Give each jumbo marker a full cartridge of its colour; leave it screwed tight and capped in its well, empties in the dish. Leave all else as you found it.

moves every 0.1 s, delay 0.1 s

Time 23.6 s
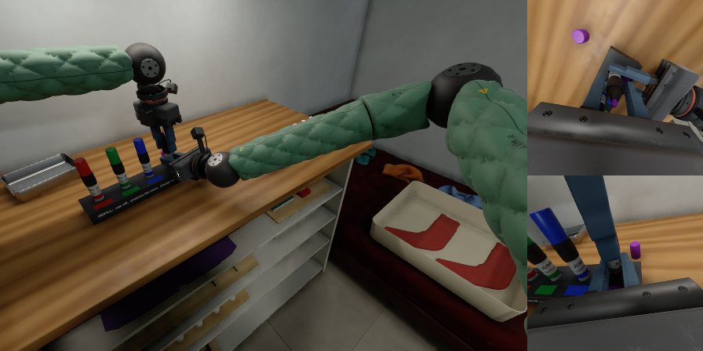C537 R435595399416518551552500585020e598537361 L439587397500600500582500443034e344528313

hold
L501498499500500500500
L501498499500500500466
L501498499500499500500
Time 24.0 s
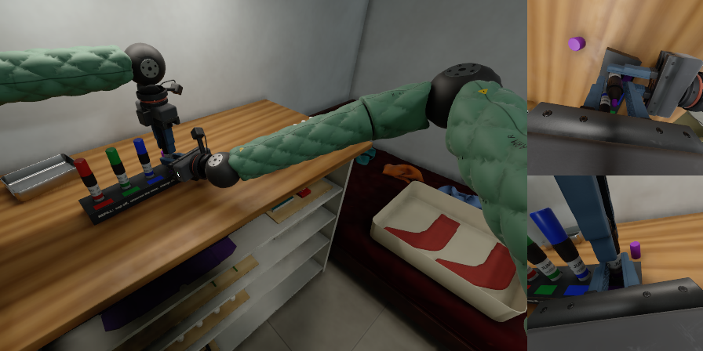C537 R435595399416518551552500585020e598537361 L439587397500600500579500439031e344528313

L501498499500497500500
L501499499500482500500e504499504
L501499499500461500500
L501498499500447500500e504495503
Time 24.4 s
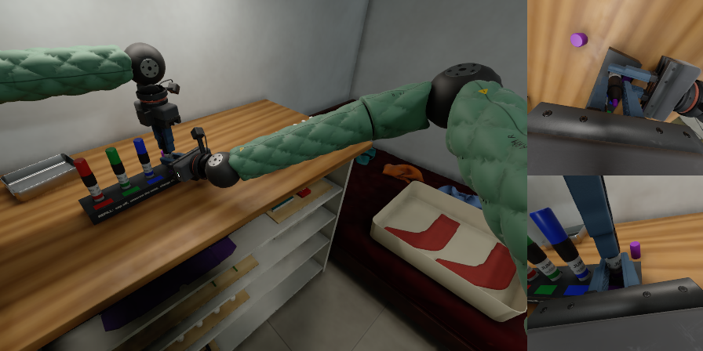C537 R435595399416518551552500585020e598537361 L439587397500600500593500463023e344527313

L501498499500442500500
L501498499500442500500e504495503
L501499499500442500500
L501498499500442500500e504494503
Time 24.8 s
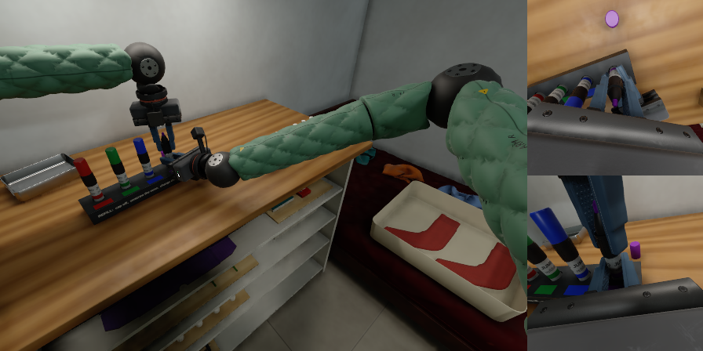C537 R435595399416517551552500585020e598537361 L438587397500600500590500544023e345524312

L501499499500442500500
L501498499500442500500e505494504
L501499499500443500500
L501498499500442500500e505493503
